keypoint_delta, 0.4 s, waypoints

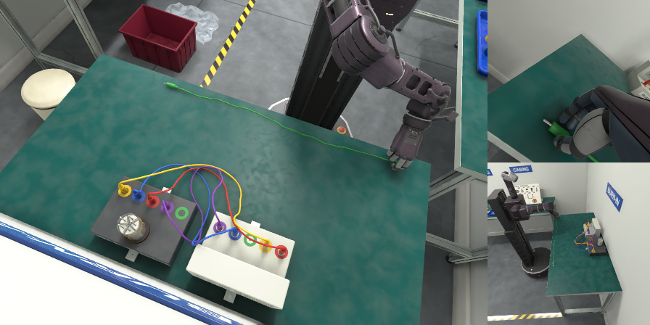R 480 694 360, 7 100 -2, -36 0 -93, 17, tips 13 25 104, 20 54 105, 5 54 105, -8 34 55, -18 33 50. Base. Camera 713, 5 90 44, 100 -6 0

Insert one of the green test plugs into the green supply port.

R500508500502501505499501496t500500500l500500500 B500500500
